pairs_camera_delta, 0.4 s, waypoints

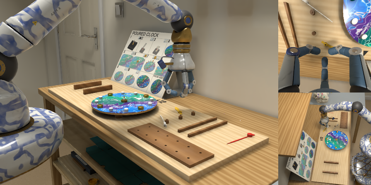R 143 13 950, 1 98 18, -14 -17 97, 24, tips 0 -21 132, 17 9 132, -17 10 132. Base. Camera 355, -1 -96 -28

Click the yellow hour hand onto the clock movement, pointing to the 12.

position x=+1 y=+43 z=+11 rotation rx=+0.0 ry=+0.0 rz=-0.1 grip=+1 thumb thumb_x=+0 thumb_y=+1 thumb_z=+1 index index_x=+1 index_y=+0 index_z=+1 middle middle_x=-1 middle_y=+0 middle_z=+1 | base forward=+0 left=+0 turn_left=+0.0
